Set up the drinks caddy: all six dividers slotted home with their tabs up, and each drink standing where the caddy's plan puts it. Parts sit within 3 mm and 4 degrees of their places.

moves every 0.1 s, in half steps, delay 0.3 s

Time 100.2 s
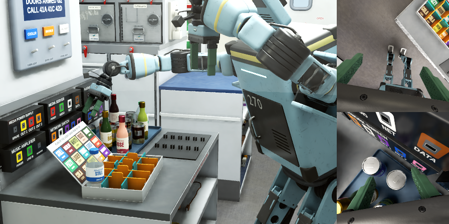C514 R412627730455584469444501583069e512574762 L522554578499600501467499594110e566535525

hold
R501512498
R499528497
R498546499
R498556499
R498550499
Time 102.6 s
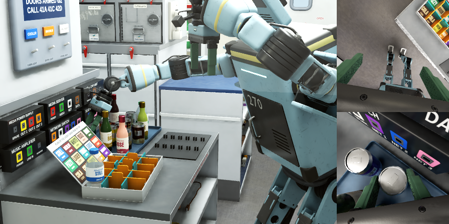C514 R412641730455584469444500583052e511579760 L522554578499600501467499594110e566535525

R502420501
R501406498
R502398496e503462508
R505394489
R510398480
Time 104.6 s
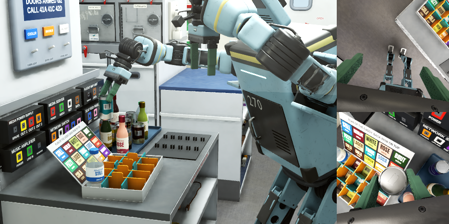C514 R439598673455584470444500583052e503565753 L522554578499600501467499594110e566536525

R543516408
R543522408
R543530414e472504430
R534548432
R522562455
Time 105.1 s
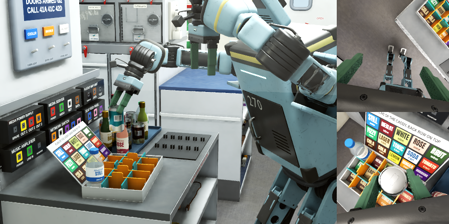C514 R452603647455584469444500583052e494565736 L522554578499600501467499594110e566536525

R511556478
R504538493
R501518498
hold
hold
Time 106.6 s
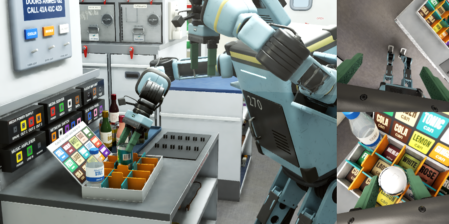C514 R458634633455584469444500583052e492579726 L522554578499600501467499594110e566536525

R500516500
hold
R500502500
hold
hold
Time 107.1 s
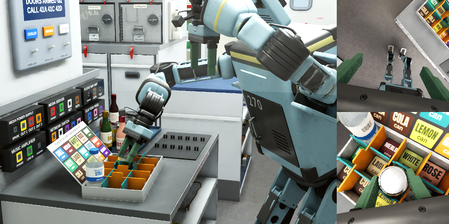C514 R459641633455584469444500583052e492582726 L522554578499600501467499594110e566536525

R500502500502500501511
hold
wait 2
R500490500
R500476500
R501452503
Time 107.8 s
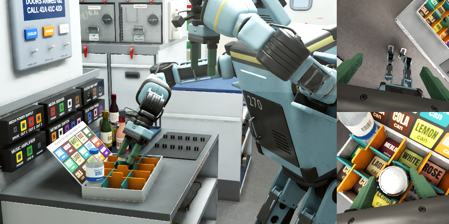C514 R459641633455584470444500583063e492583725 L522554578499600501467499594110e566536525

R500426509500502500500e497460510
R501418530501504498500e502452528
R506428561503508495500e513458551
R508450587504510493495e524470570
R507468604504512493500e534478579
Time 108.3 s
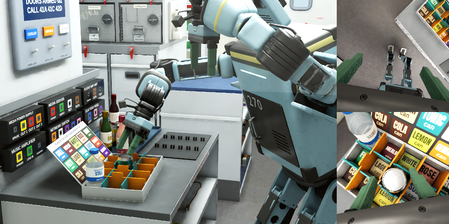C514 R458628635455584470445500583063e492575729 L522554578499600501467499594110e566536525

R508484611504514493495e542486586
R508484609504514493495e549486582
R511488608504514491495
R509486607504514493495
R508490611505514494495
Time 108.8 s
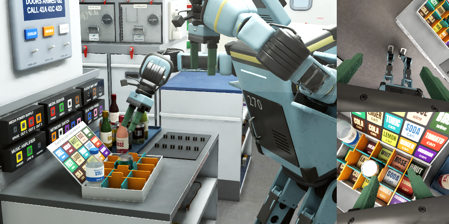C514 R460618658456587477453500588055e499569746 L522554578499600501467499594110e566536525

R508486611504514493495
R508486609504512491500
R509486607504512491500
R508486609502514492500
R508486611502514492500
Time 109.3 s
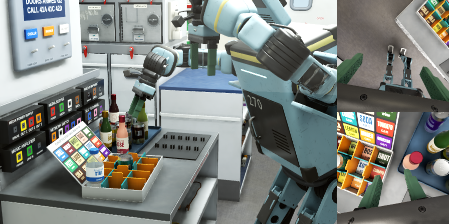C514 R463614691461591486466500594043e520567770 L522554578499600501467499594110e566535525

R508488609504514493500
R509486607504514493500
R509486607502514492500
R508486609502514492500e554502522
R508486605502514492500e546508516
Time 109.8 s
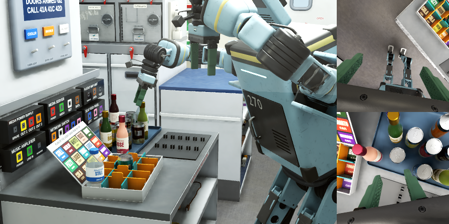C514 R465610719466594492477500597043e536566780 L522554578499600501467499594110e566535525

R508486600502512492500
R506494579501510494500
R504510546500506496500
R502514523
hold
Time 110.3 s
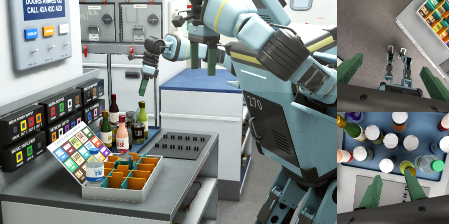C514 R468606751473596497491500600043e551567786 L522554578499600501467499594110e566536525

hold
hold
hold
R498510499
R497522501
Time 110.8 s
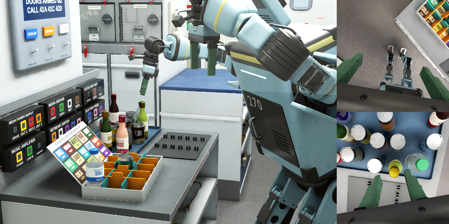C514 R468608755474597498493500600043e553567786 L522554578499600501467499594110e566536525

R497536501
R496548500500502500500
R496552500
R498548499
R500536500
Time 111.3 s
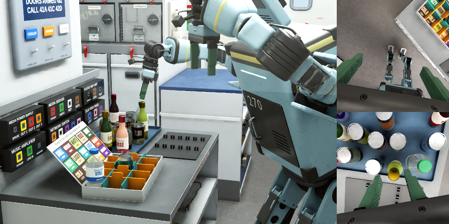C514 R467615755474597498493500600043e553567786 L522554578499600501467499594110e566536525

R500524500
R500512500
hold
hold
R500500500500500500495
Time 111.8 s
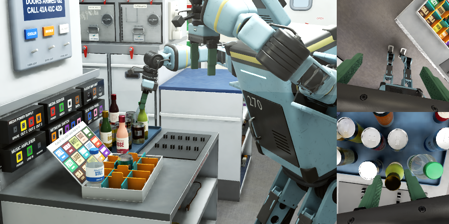C514 R467624755474597498493500600043e552566786 L522554578499600501467499594110e566536525

hold
hold
R500500500500500500495
hold
R500500500500500500495
hold
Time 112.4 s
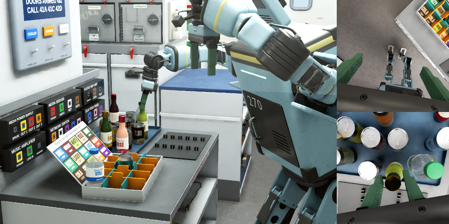C514 R467624755474597498493500600033e552566786 L522554578499600501467499594110e566536525

R500500500500500500495
hold
R500500500500500500495
hold
hold
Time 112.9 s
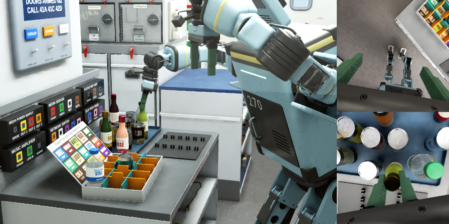C514 R467624755474597498493500600024e552566786 L522554578499600501467499594110e566536525

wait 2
R500484500
R500464500
R500438500e497508501
R500416500
R498398495
R499394488500498500500
R495394475500496500500
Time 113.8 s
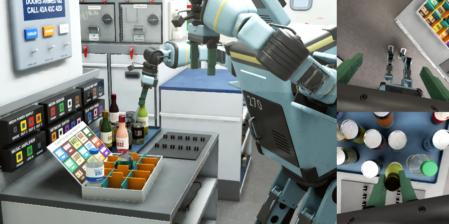C514 R467614756474597498494500600024e552567786 L522553578499600501467499594110e566535525

R490398462502494501500
R488412443502492501500
R484424425499490502500
R480444410499490502500
R480460401499488502500
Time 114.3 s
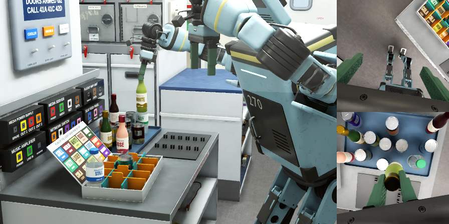C514 R466587749475597498490499599024e540564782 L522554578499600500467499594110e566535525

R480476396500486500500
R478486391500486500500
R478492391500486500500e434480447
R479492394500486500500e442480447
R479490394499486502500e443480440
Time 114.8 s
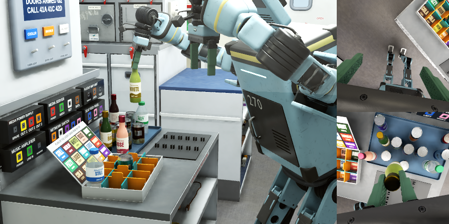C514 R460575722475597495478500598024e520560770 L522554578499600500467499594110e566535525

R477492393499486502500
R477492393500486500500
R478492391500486500500
R480492392500486500500
R480492392500486500500
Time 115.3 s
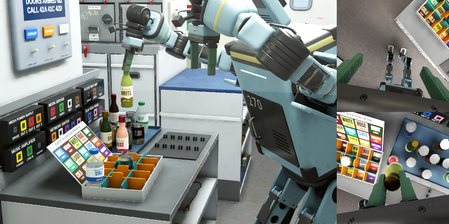C514 R454573692476597491466500594024e504554752 L522554578499600500467499594110e566536525

R479496394499486502500
R479502394499486502500
R478516395500486500500
R480532401500486500500
R484558416499490502500e485516439
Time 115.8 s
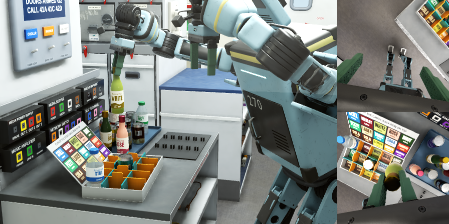C514 R448572662477597488453500588024e493551728 L522554578499600500467499594110e566536525

R486576433499492502500e490528457
R491588460500494500500e493538479
R495586479
R499570493
R501542498
